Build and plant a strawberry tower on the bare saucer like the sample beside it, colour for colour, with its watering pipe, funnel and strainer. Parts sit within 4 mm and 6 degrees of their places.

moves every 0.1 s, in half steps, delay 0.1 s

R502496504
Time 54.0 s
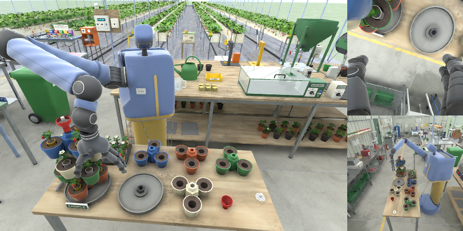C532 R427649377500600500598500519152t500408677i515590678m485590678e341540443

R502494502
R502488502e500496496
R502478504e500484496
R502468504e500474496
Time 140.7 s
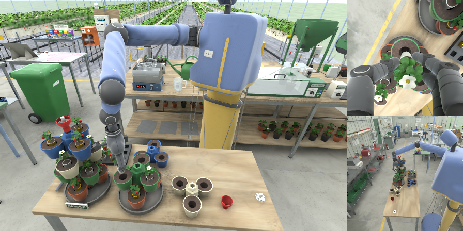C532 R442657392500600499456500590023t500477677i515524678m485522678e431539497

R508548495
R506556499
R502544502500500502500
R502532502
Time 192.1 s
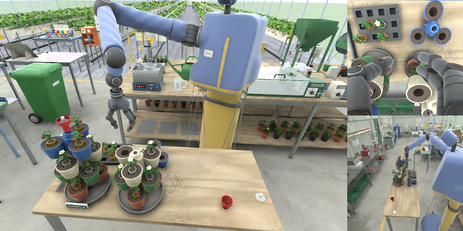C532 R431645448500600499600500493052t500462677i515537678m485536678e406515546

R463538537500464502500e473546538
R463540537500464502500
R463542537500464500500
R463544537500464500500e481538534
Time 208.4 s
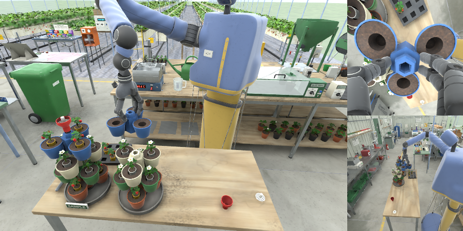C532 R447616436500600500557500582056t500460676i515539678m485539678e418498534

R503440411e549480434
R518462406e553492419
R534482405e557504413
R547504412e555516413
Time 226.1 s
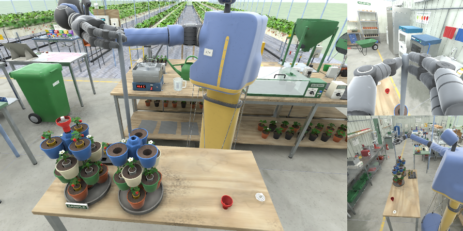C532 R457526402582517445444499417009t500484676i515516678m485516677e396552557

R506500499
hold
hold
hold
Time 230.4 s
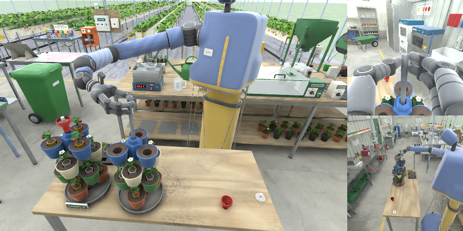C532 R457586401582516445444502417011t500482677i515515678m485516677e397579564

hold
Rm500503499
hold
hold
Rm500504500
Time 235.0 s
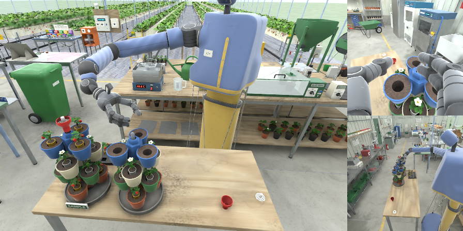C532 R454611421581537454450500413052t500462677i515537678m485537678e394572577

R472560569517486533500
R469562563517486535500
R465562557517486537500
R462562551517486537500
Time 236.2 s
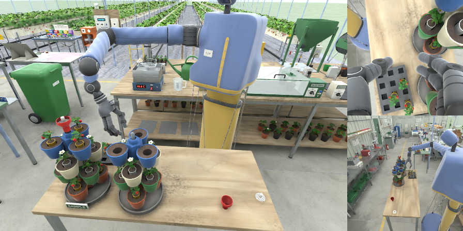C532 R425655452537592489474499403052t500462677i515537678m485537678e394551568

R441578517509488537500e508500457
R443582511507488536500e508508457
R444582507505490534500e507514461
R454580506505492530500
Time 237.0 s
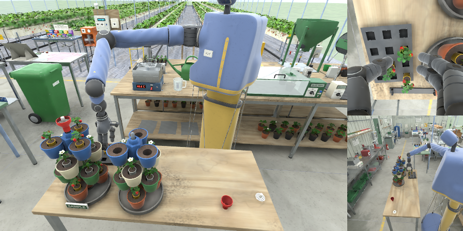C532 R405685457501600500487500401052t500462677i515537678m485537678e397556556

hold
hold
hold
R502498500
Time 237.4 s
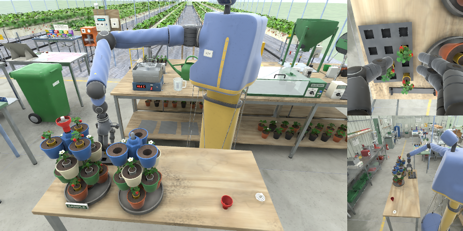C532 R404686456500600499487499401052t500462677i515537678m485537678e397556556

hold
R502498500
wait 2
R506518505
R509542509500500502500
R507564507e505536488
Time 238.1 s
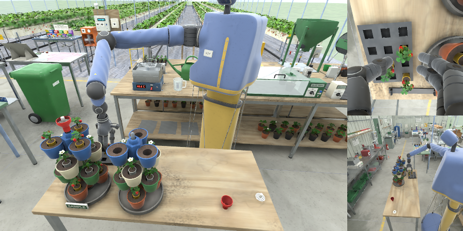C532 R405689457500600499487499401052t500462677i515537678m485537678e397559556

R502570502e508536477
R502564500
R504550500
R504538504
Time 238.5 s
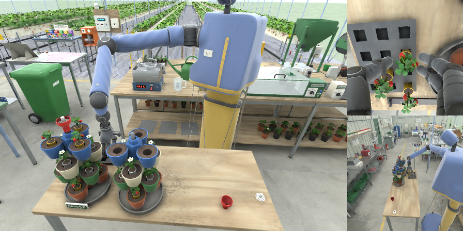C532 R405703457499600500487500401052t500462677i515537678m485537678e398566552

R504522502
R504510502
hold
hold
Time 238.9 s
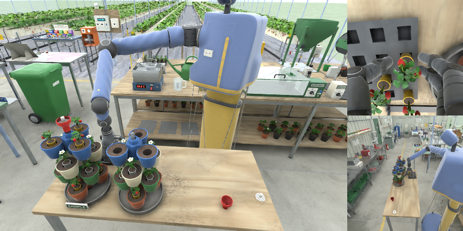C532 R405708458499600500487500401052t500462677i515537678m485537678e399568552

R502496500
Rt500504500i500496500m500496500
Rt500505500i500495500m500495500
Rt500505500i500495500
Rt500505500i500495500m500495500
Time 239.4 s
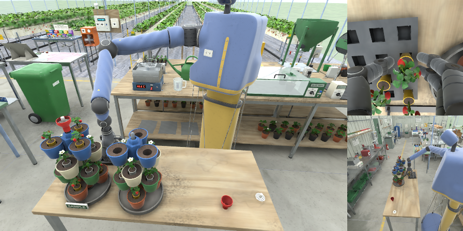C532 R405708457499600499487499401043t500466677i515532678m485533678e399568552

Rt500505500i500495500m500495500
Rt500505500i500495500
Rt500505500i500495500m500495500
Rt500505500i500495500m500496500
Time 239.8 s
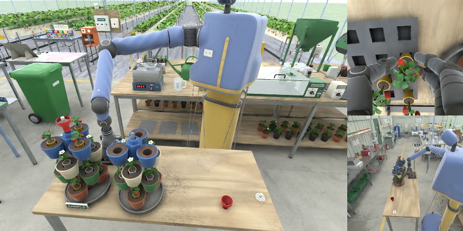C532 R405708457499600499487499401032t500472676i515527678m485528678e399568552

Rt500505500i500495500m500496500
Rt500505500i500495500m500495500
Rt500500501i500495500
Rt500501500i500499500m500499500
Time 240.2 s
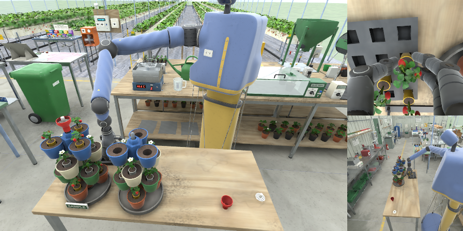C532 R405708457499600499487499401025t500476677i515523678m485524678e399568552

Rt500505498i500497499m500498499
Rt500508497i500497498m500497499
R502494502i500496498
R502476500i500495499m500495499
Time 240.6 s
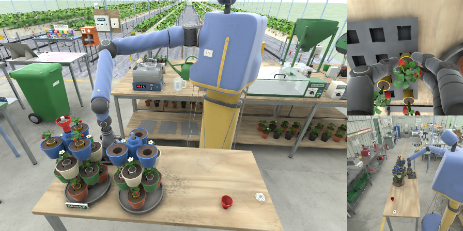C532 R405708457499600500487499401024t500477676i515523678m485524678e399568552

R502452500
R504424502e493462511
R504406502i500495498e493450511
R504394500
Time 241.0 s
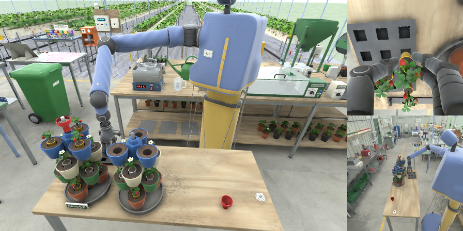C532 R405697458499600499487499401024t500477676i515523678m485524678e398563555

R504390498
R514394499502502500500
R524394496502504500500e499450506
R538398495502504500500e502452498
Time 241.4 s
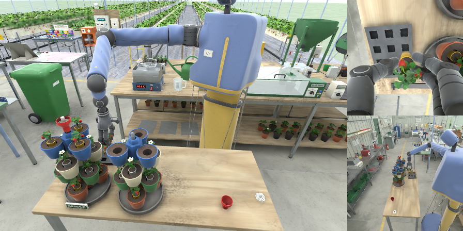C532 R407675458499600499486499401023t500477676i515522678m485524678e396552559

R547400492502506500500e505448492
R557406489502506498500e512426479
R563410485502506498500e520406470
R566410478502508500500e527398462
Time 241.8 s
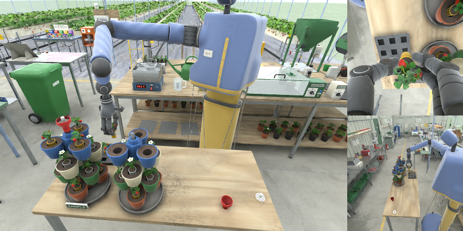C532 R418652455499600499481499402023t500477676i515522678m485524678e398533557

R568416478502508500500e529414461
R570420474500508500500e525438466
R572422468500508498500e525452464
R571426462502508498500e536436453
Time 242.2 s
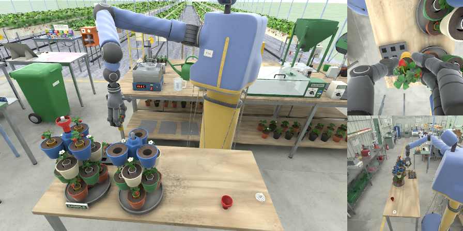C532 R433635449499600499475499403023t500477676i515522678m485524678e404517549

R573430458502508500500e542436446
R574432452500508500500e538454447
R572436448500508500500e536470447
R569440440500508498500e547456440
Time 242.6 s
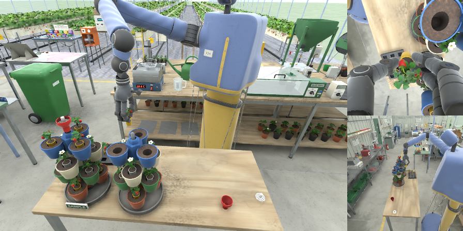C532 R448621439499600500469499405023t500477676i515522678m485524678e413505538

R567446436500508498500e559446435
R564448428500508500500e560458431
R562456423500508500500e556480427
R557462417500508500500e554492425
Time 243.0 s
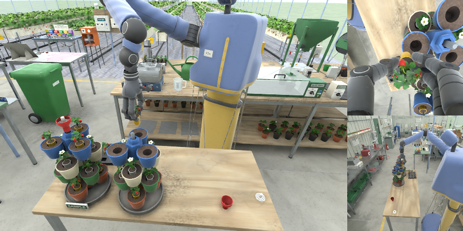C532 R459611426500600500464500407023t500477676i515522678m485524678e423496527

R551470411500508500500e558500421
R546484406498506500500e561508419
R540494404498506500500
R532512409498506500500
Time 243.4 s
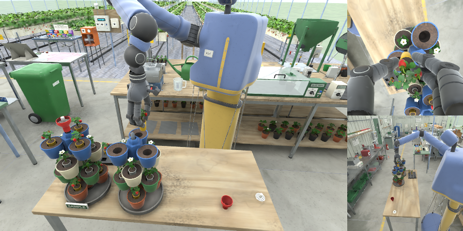C532 R470607403500600500459500409023t500477676i515522678m485524678e439496506

R523526420498504500500
R514536447498504502500
R506536473
R501522494
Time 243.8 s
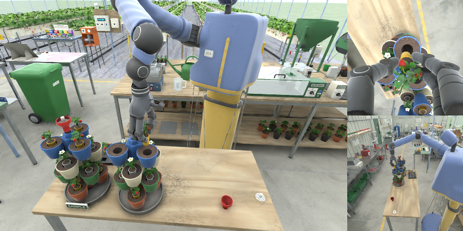C532 R473614390500600501456501410023t500477676i515522678m485524678e447502495

Re503506494
hold
R506496499
hold
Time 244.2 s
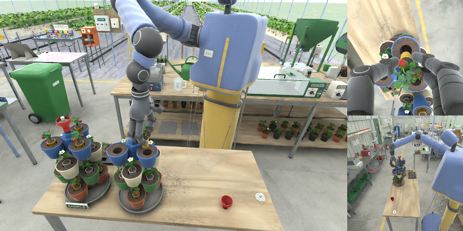C532 R473615391500600500456500410023t500477676i515522678m485524678e447502494

hold
hold
R504500502
R504498502
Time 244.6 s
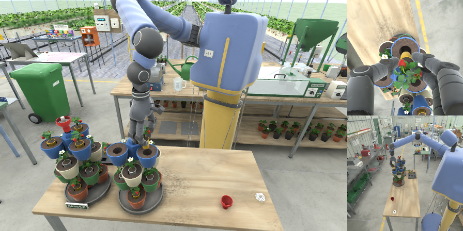C532 R473615390500600500456500410023t500477676i515522678m485524678e447502494

hold
hold
hold
R508522501
R510546501
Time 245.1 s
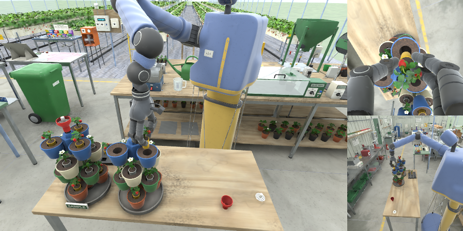C532 R473615390500600500456500410023t500477676i515522678m485524678e447503494

R508552501
R506542499
R504532502e503520488
R504522502i500496499m500494498e505514490
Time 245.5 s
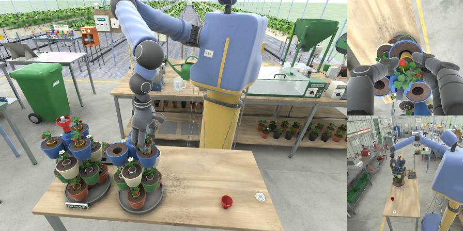C532 R474626390500600500456500410023t500477676i515522678m485524678e446509492

R506510501e503512492
Re501512494
hold
R502498502t500504499i500497499m500496498
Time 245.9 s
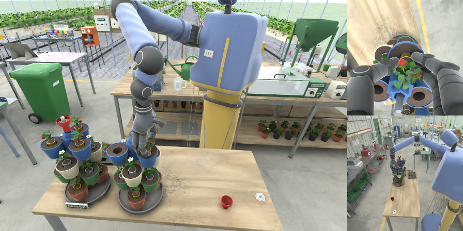C532 R474629390500600500456500410023t500477676i515523678m485523678e446510492

hold
hold
R504496502m500496499
R504496504
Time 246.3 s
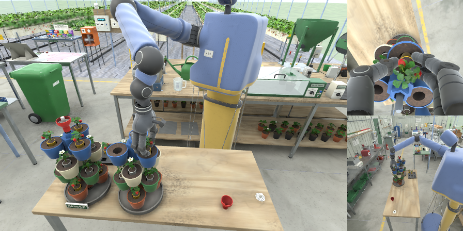C532 R474629390500600500456500410024t500477677i515523678m485523677e446510492

hold
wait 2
R504496500t500502500i500498500m500498500
R504494500t500499500i500499500m500499500
Rt500499500i500502500m500502500
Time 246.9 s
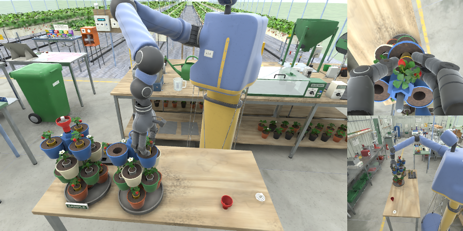C532 R474628390500600500456500410024t500476677i515523678m485524678e446510492

R504494502t500497500i500503500m500503500
R502492502t500497500i500505500m500504500
R502490502t500492500i500508500m500508500
R504488502t500489500i500511500m500511500
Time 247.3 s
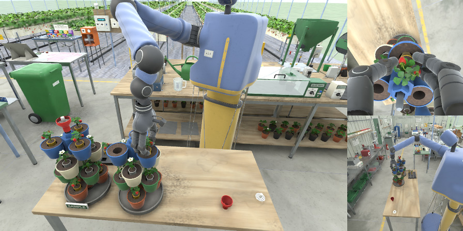C532 R474627390500600500456500410031t500473677i515526678m485527678e446509492

R504484502m500508500
R504474500
R502460500
R504446502
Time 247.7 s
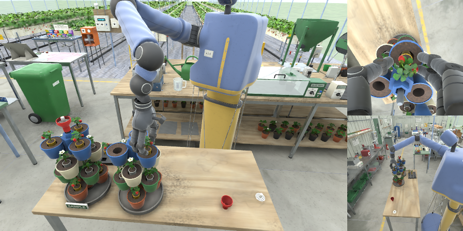C532 R474624390500600500456500410050t500463677i515536678m485536678e446508493

R504436502e514468503
R502428502e518462502
R498422504500500502500
R486438521500498502500
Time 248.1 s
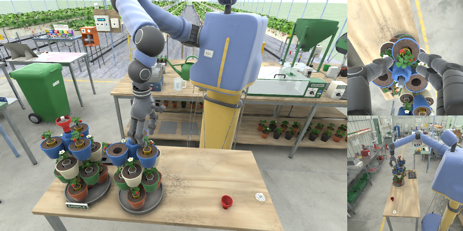C532 R474610391500600500456499410051t500462677i515536678m485536678e448498496

R465458539500494500500
R443480557502490500500e458486550
R430494570502486500500e451488558
R428508574502484500500e443498563
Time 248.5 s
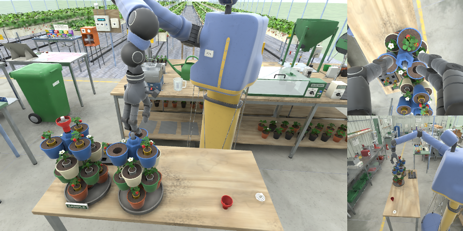C532 R464602400499600500461499408051t500462677i515536678m485536678e439493508

R430518574500484500500e443506563
R432528572500484500500e445514561
R434536570502482500500e447520559
R433542568502482500500e450522554
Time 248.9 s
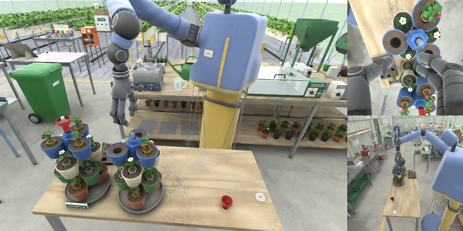C532 R448607416499600499473499404051t500462677i515536678m485536678e427494522

R435550568500482500500e452524554
R437554566500480500500e454528554
R439556563500480500500e460530548
R441560561500480500500
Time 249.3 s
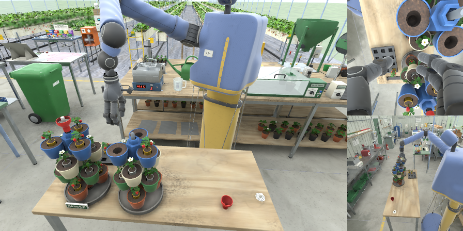C532 R434619430500600499487499401051t500462677i515536678m485536678e417499535

R443564561500480502500
R447566559500478502500e454564546
R447568557500478500500e456568544
R447572557500480500500e462562543
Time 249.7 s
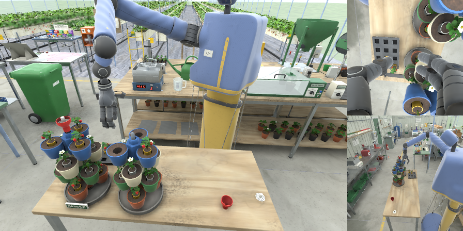C532 R421633443500600499503499400051t500462677i515536678m485536678e408510546

R448572555500482500500e462570545
R450576552500482500500e466570543
R450578552500480502500
R454578548500480502500e475564536
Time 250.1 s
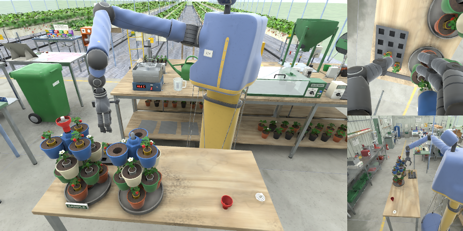C532 R409650454500600500517500402051t500462677i515536678m485536678e401522555

R456580548500482500500e473578540
R456582548500484500500e479570534
R458582546498486502500
R461580541498486502500e485568531
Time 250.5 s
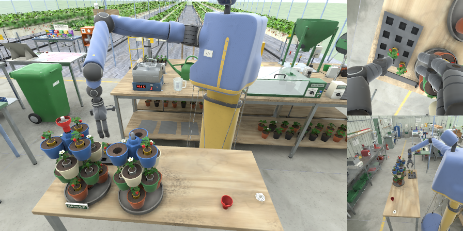C532 R398669464500600500531500405051t500462677i515536678m485536678e396536563

R465574539500488502500e486566529
R472560530500492500500e493546515
R482542520498496500500
R495520510
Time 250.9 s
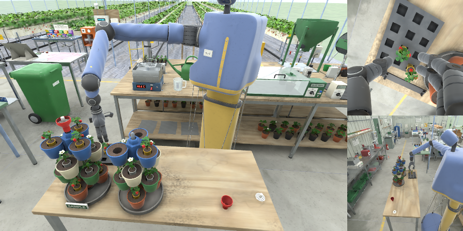C532 R391683471500600500537500407051t500462677i515536678m485536678e395544567

R500502504500498502500
hold
R504496500
R504500500
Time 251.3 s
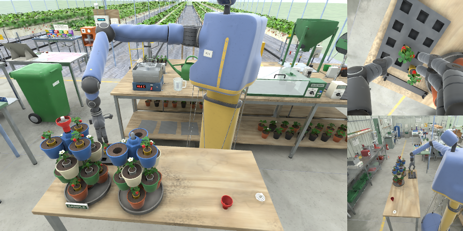C532 R390686473500600500539500408051t500462677i515536678m485536678e394546568

R502520500
R502546500
R504566502500502500500
R504570502e502542476
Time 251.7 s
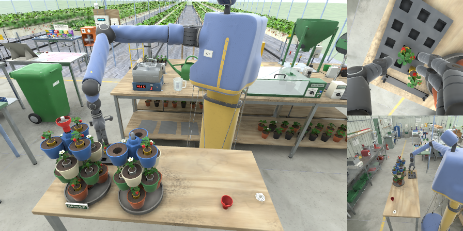C532 R390693472500600500539500408051t500462677i515536678m485536678e395551565

R502560502
R504546502
R504532500
R504522502
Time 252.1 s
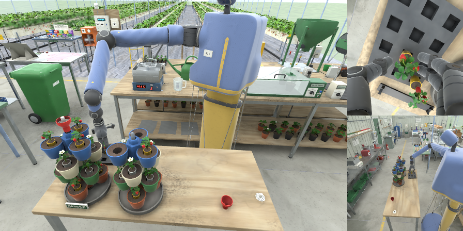C532 R390706472500600500538500407051t500462677i515536678m485536678e395557562

R502510500
hold
hold
hold
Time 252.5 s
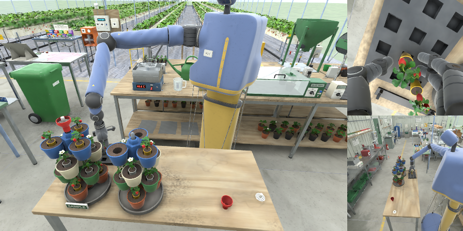C532 R390708472500600500538500407051t500462677i515536678m485536678e396559561

hold
Rt500505500i500495500m500496500
Rt500506500m500495500
Rt500506500i500494500
Rt500506500i500494500m500495500
Rt500506500i500494500m500495500
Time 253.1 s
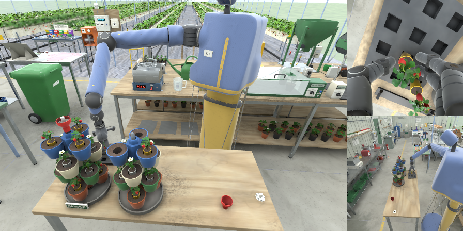C532 R390708472500600500538500407039t500469677i515530678m485531678e395559561

Rt500506500i500494500m500495500
Rt500506500i500494500m500495500
Rt500506500i500494500m500495500
Rt500506500i500494500m500495500
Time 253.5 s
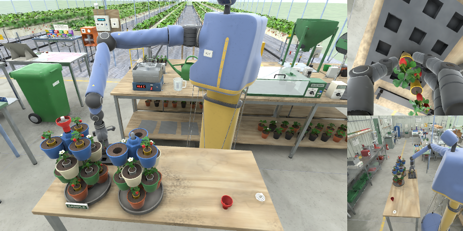C532 R390708472500600500538500407026t500476677i515524679m485525678e396559562

Rt500501499i500499499m500495500
Rt500503499i500497499m500499500
Rt500507497i500495498m500498499
R504492502m500498499
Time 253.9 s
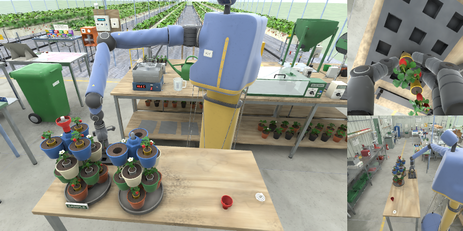C532 R390708472500600500538500407024t500477677i515523678m485524678e396559562

R504474502t500506498
R502450500e499476506
R502420500m500497499e495460514
R504402502e496452520
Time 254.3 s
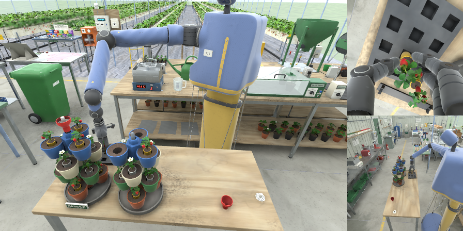C532 R390699472500600499538500407023t500477677i515523678m485524678e395553564

R504396502e498452520
R506394496t500506498i500494498m500496498e499448516
R516402481t500507498
R527410462502498500500m500496499
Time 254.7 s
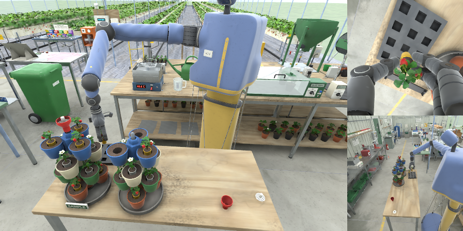C532 R391677471500600499538499407023t500477677i515523678m485524677e394542569

R536414449
R541414440e514460455
R545416438500498500500e518458448
R547418436
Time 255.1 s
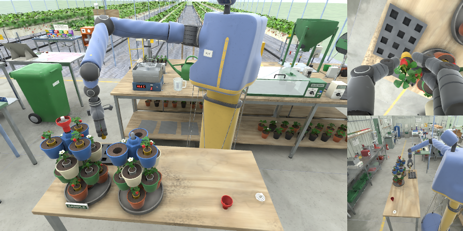C532 R399660459500600499539499408023t500478677i515523678m485524678e397533560

R547420436
R549422434502498500500
R548424430e528466433
R550428430500498500500e532462433
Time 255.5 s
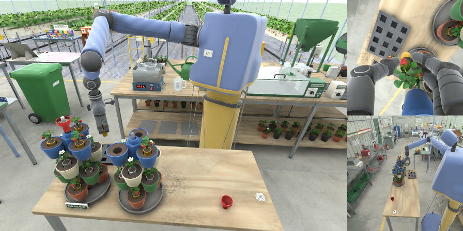C532 R408643444500600500540500408023t500478677i515523678m485524678e402525548

R552430427500498500500e535464435
R552432427e546448428
R554434427500498500500e552446423
R554434425e548464428
